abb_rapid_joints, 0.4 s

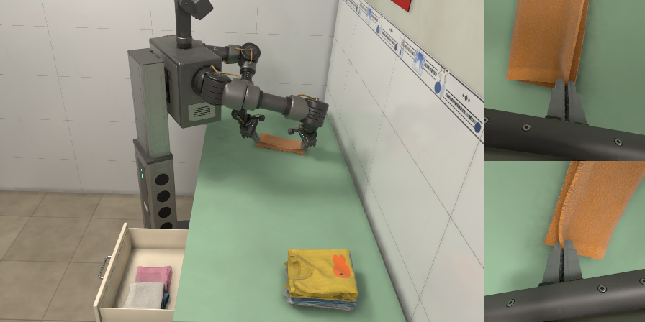R joints 76 30 -102 83 -47 -3 149, 591 -155 811, 17 37 -91, 12 91 39, 3. L joints 86 -15 -128 111 -73 -41 -14, 419 4 812, 49 -4 -87, -71 -59 -37, 2. Torso joints 758. Base. Camera -548 -1575 1838, 41 74 -53, 88 -47 3
T_ROB_R: MoveAbsJ [76.1,30.5,-101.7,83.2,-46.6,-3.4,148.6], vmax, fine, tool0;
T_ROB_R: g_MoveTo 2.7;
T_ROB_L: MoveAbsJ [86.2,-14.7,-128.5,110.6,-72.7,-41.0,-13.9], vmax, fine, tool0;
T_ROB_L: g_MoveTo 2.3;
Set_torso [758.1];
Set_base [0.0,0.0,0.0];

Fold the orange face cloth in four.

T_ROB_R: MoveAbsJ [75.5,32.6,-101.3,86.2,-45.2,-5.1,148.2], vmax, fine, tool0;
T_ROB_R: g_MoveTo 17.7;
T_ROB_L: MoveAbsJ [85.3,-16.5,-130.1,112.5,-75.4,-44.3,-8.7], vmax, fine, tool0;
T_ROB_L: g_MoveTo 17.3;
